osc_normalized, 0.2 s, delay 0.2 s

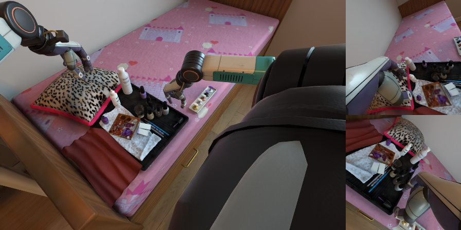R 360 -422 155, -22 -7 -97, 97 1 -22, 25, tips 15 17 122, 15 78 123, 6 36 87, -9 32 78, -19 32 70. L 603 -230 323, -19 -2 -98, -60 79 10, 36, tips 15 -22 122, 24 -73 123, 6 -73 123, -9 -31 78, -18 -32 70. Camera 100 -59 683, 36 -47 -81, -79 -61 0

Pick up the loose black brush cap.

[0.000, 0.000, -0.083, -0.004, 0.006, -0.001, 0.44, 0.000, 0.000, 0.000, 0.000, 0.000, 0.000, 0.000, 0.000, 0.000, 0.000, 0.000, 0.000, 0.000, 0.000, 0.000, 0.000, 0.000, 0.000, 0.000, 0.000, 0.000, 0.22, 0.000, 0.000, 0.000, 0.000, 0.000, 0.000, 0.000, 0.000, 0.000, 0.000, 0.000, 0.000, 0.000, 0.000, 0.000]
